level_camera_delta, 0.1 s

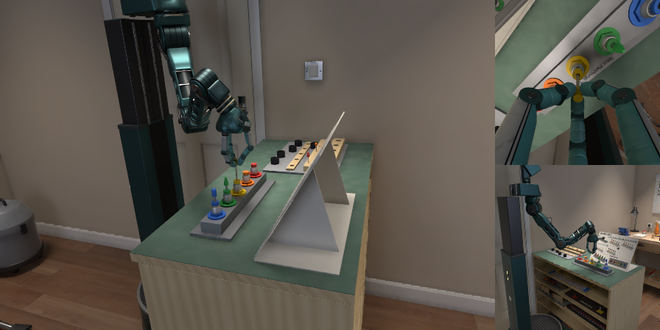R -56 326 967, -1 100 0, -100 -1 6, 6, tips 0 -11 152, 11 6 152, -10 5 152. Base. Camera 1332, -2 33 94, 100 7 0

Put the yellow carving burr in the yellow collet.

R500509500500500500494t500510494i486491491m515491490 B500500500
